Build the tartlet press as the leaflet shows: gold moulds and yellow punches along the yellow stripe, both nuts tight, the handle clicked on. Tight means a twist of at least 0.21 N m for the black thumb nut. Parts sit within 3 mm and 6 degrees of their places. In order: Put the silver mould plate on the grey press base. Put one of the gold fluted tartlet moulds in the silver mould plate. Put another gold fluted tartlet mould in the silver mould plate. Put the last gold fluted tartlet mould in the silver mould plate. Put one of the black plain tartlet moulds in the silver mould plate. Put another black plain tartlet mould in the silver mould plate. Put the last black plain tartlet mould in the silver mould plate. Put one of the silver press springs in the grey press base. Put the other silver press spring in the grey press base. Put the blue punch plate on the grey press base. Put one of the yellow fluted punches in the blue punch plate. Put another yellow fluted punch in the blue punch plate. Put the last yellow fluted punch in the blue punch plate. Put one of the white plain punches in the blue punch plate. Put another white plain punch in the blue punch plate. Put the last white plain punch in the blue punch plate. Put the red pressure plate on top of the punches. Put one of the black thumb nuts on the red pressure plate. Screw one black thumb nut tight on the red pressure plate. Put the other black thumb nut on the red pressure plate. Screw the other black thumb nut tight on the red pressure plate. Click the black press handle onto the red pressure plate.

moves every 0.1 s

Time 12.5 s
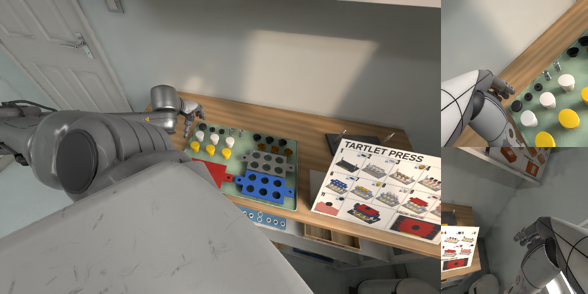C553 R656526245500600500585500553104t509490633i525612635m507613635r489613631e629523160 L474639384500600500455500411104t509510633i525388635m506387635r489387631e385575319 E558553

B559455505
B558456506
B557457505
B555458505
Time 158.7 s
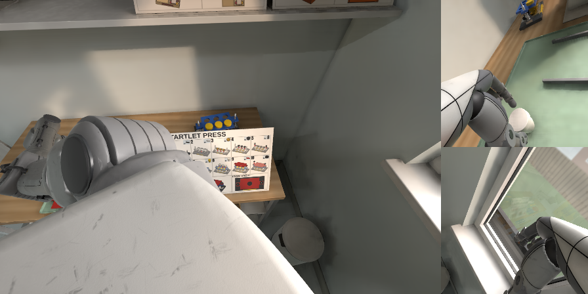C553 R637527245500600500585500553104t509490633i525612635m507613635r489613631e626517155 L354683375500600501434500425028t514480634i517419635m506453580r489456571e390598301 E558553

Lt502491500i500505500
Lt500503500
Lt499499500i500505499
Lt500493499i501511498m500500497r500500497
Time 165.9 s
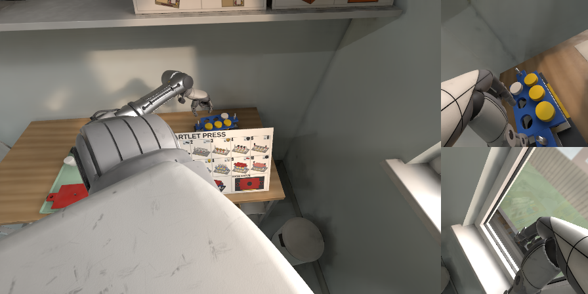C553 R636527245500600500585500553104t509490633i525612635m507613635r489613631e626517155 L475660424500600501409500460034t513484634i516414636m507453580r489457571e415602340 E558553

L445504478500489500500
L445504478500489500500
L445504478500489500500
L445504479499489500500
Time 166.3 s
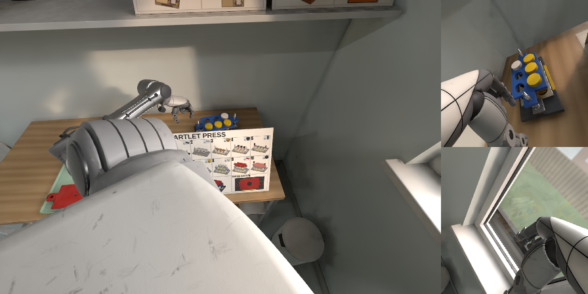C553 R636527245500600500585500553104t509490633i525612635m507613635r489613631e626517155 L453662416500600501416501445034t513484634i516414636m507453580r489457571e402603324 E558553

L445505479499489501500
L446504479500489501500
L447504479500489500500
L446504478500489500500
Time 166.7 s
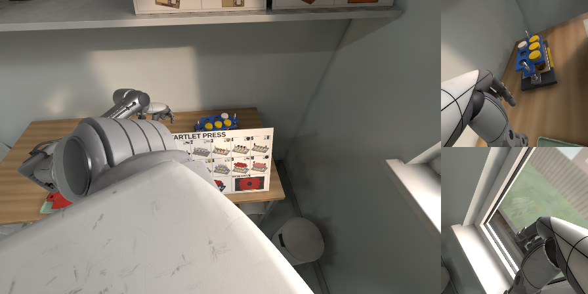C553 R636528245500600500585500553104t509490633i525612635m507613635r489613631e626517155 L430664408500600500426500432034t513484634i516414636m507453580r489457571e394601309 E558553

L446504479500489500500
L446504479500490501500
L446504479500490501500
L446504479500489500500
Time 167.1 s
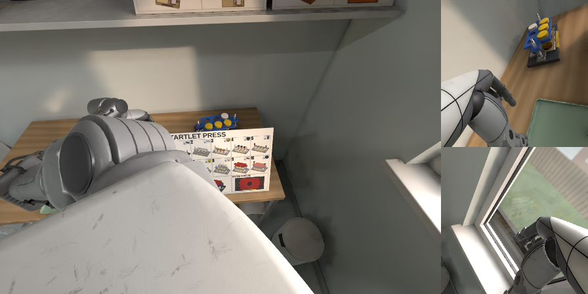C553 R637528245500600500585500553104t509490633i525612635m507613635r489613631e626517155 L407666399500600500438500422034t513484634i516414636m507453580r489457571e389598297 E558553

L446504479500489500500
L446504479500489500500e496498479
L446504479500489501500e497499482
L446504479500489501500
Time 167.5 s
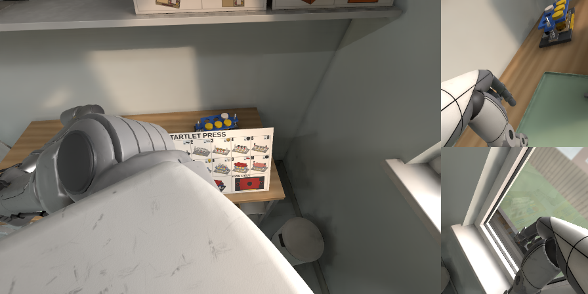C553 R637527245500600500585500553104t509490633i525612635m507613635r489613631e626517155 L384668391500600500451500413034t513484634i516414636m507453580r489457571e387597288 E558553

L446504479500489501500
L446503479500489500500
L446503479500489500500
L446504479500489501500
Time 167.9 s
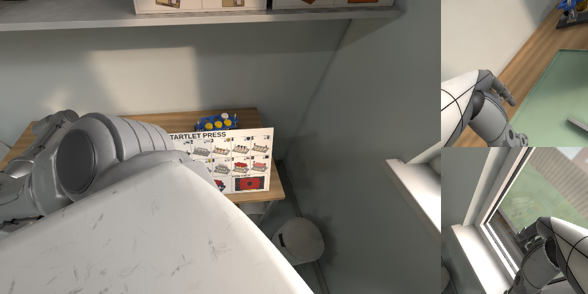C553 R637527245500600500585500553104t509490633i525612635m507613635r489613631e626517155 L364669384500600500464500407034t513484634i516414636m507453580r489457571e385595284 E558553

L446505479500489501500
L446506479500489501500
L449508480500490501500
L460514485500492501500
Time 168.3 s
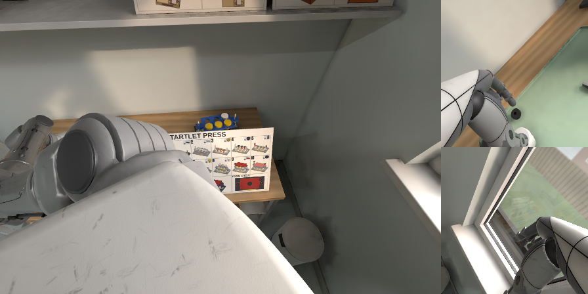C553 R637527245500600500585500553104t509490633i525612635m507613635r489613631e626517155 L340673374500600501480501402034t513484634i516414636m507453580r489457571e385594287 E558553

L474519490499494501500
L488515495
L496505499
hold
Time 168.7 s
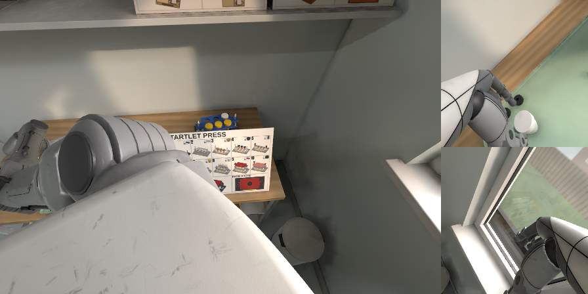C553 R637527245500600500585500553104t509490633i525612635m507613635r489613631e627517155 L335678373500600500484500401034t513484634i516414636m507453580r489457571e387596293 E558553

hold
L501505499501500500500
L501511499t500499500i500502500
L501514500t501496500i500506500
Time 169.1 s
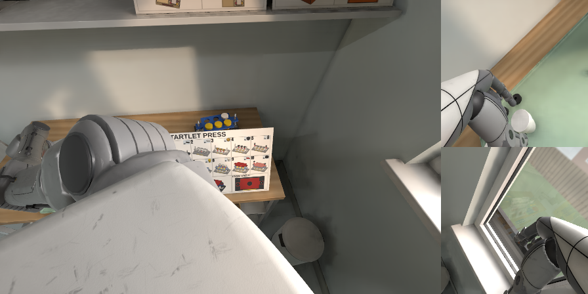C553 R637527245500600500585500553104t509490633i525612635m507613635r489613631e626517155 L335681373500600500484500401033t513483634i516416636m507453580r489457571e388597294 E558553

L500512500t501492500i500509500
L500507500t502490500i500506500
Lt502491500i500506500
Lt500502500i500503500
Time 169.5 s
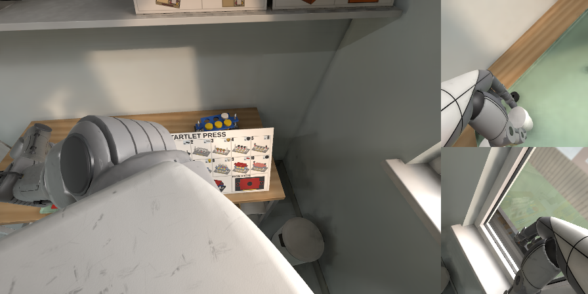C553 R637527245500600500585500553104t509490633i525612635m507613635r489613631e626517155 L335684373500600500484500401022t514475635i516422636m507453580r489457571e389598297 E558553

Lt500498499i501508498m500500499r500500499
L501498499500501500500t500491498i501513497m500500497r500500497
L507490501500503500500t501485497i501514497m500500496
L515481505500505500500t501485497r500500497
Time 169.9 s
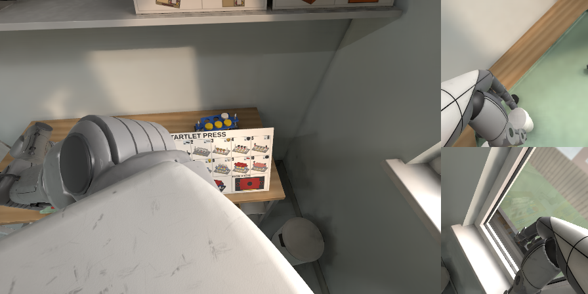C553 R637527245500600500585500553104t509490633i525612635m507613635r489613631e627517155 L337681374499600500481500402021t514477634i516425635m507453577r489457568e389598295 E558553

L530480510500510500500t501484497i501514497m500500497r500500497
L544484515500515499500t501484497m500500497r500500497
L550487518500517499500t501485497m500500497r500500497
L551488519500518499500t501485497m500500497r500499497
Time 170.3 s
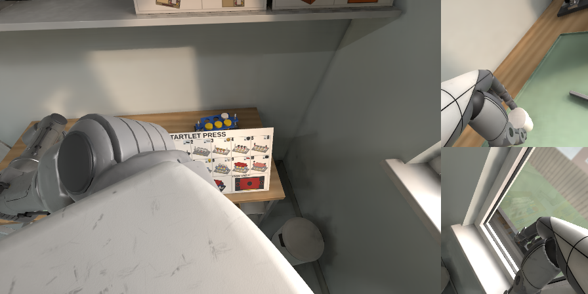C553 R637527245500600500585500553104t509490633i525612635m507613635r489613631e626517156 L353675380499600500464500407021t514476634i516425636m507453573r489456565e387597289 E558553

L551488519500518499500t501485497m500500497r500499497
L552488519500518499500t501485497m500500497r500499497
L551488518500518499500t501485497m500500497r500499498e499496509
L551487518501518499500t501485497m500499498
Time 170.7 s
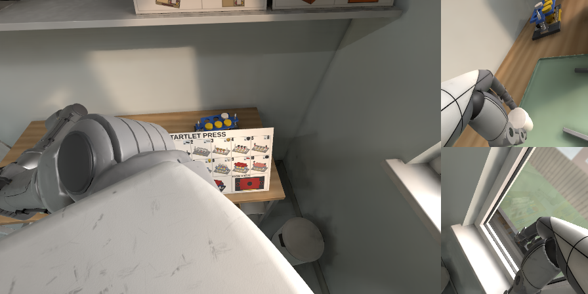C553 R637527245500600500585500553104t509490633i525612635m507613635r489613631e626517155 L374671387499600500441499419021t514476634i516425636m507453569r489455561e387596291 E558553

L551487519501518499500t501485497m500499498r500498499
L551487519500518499500t501485497m500499499
L551487520500518499500t500485497
L551488519500518499500t500485497
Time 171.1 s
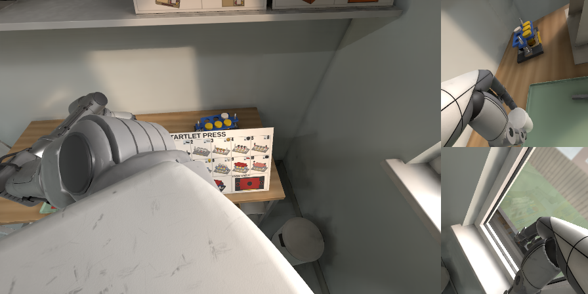C553 R637527245500600500585500553104t509490633i525612635m507613635r489613631e626517155 L398665397499600501420500439022t514476634i516425635m507451568r489453560e388596298 E558553

L551488519500518499500t500485497
L550487518500517500500t500485497
L550487518500517500500t500485497
L551487518500517499500t500485497
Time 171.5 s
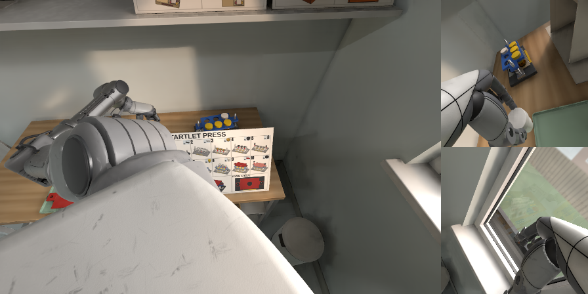C553 R637527245500600500585500553104t509490633i525612635m507613635r489613631e626517155 L420661405499600500408499462022t514476634i516425635m507451568r489453560e391595311 E558553

L551487518500518499500t500485497
L551487518500518499500t500485497
L550487518500517500500t500485497
L550487518500517500500t500485497i503515497
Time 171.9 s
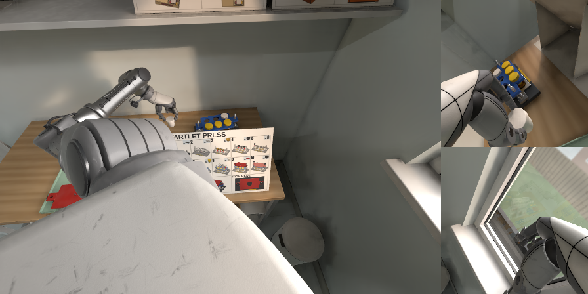C553 R637527245500600500585500553104t509490633i525612635m507613635r489613631e626517155 L442656413499600500401499487022t514476634i516425636m507451568r489453560e398594326 E558553

L550487518500518499500t500485497
L550487518500518499500t499485496
L551486518500517500500t499485497
L551486518500517500500t499485497
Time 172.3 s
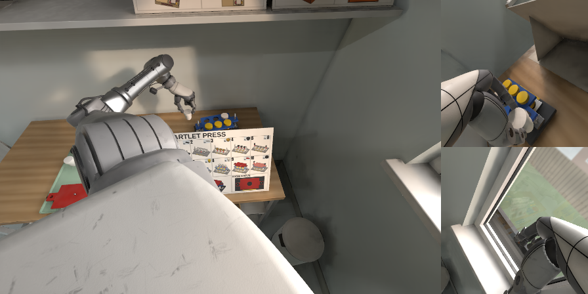C553 R636527245500600500585500553104t509490633i525612635m507613635r489613631e626517155 L463651421500600500401500513022t514476634i517425636m507451568r489453560e410593343 E558553

L551487518500517500500t499485497
L550489518501517500500t499485497
L550497518501517500500t499485497
L548507517500517499500t499485497i501514496
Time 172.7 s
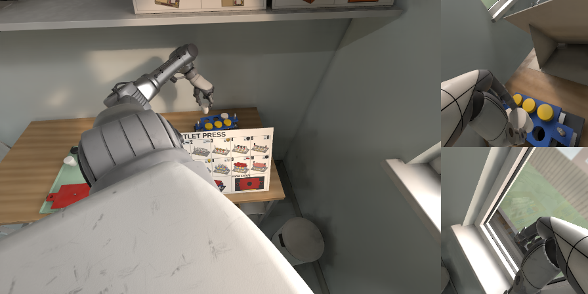C553 R636527245500600500585500553104t509490633i525612635m507613635r489613631e626517154 L482649428500600500406500534022t514476634i517425636m507451568r489453560e430591359 E558553

L539522513500513499500t499485497
L527535508501509500500t499485497
L513538503t499485497
L503533500t500488498i502511498
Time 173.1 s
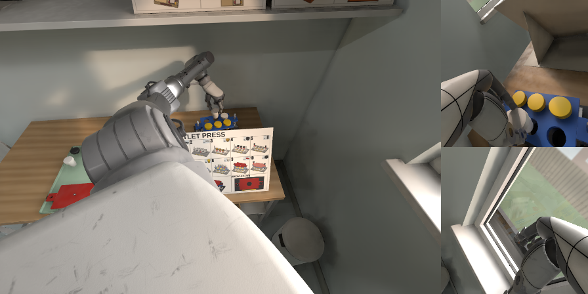C553 R636527245500600500585500553104t509490633i525612635m507613635r489613631e625516154 L494663432500600499412501548022t514476634i516426635m507451568r489453560e450594366 E558553

L499527498501500500500t500496499i501504499
L499522498t500501500i500499500
L500514498
L500506499t500501500
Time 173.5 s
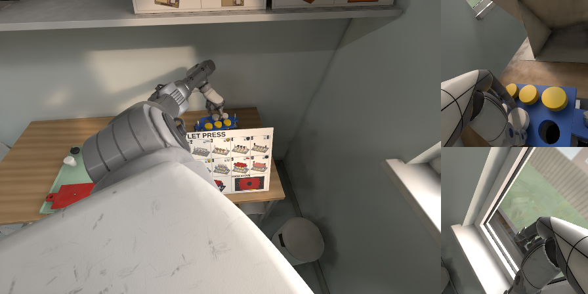C553 R636527245500600500585500553104t509490633i525612635m507613635r489613631e625517154 L494672432501600500412501548024t514478634i516424636m507451568r489453560e458596367 E558553

Lt500501500i500499500
Lt500503500i500497500
L499498498t499506500i500492500m500501504r500501503
Lt499506500i500491500m500501506r500503506
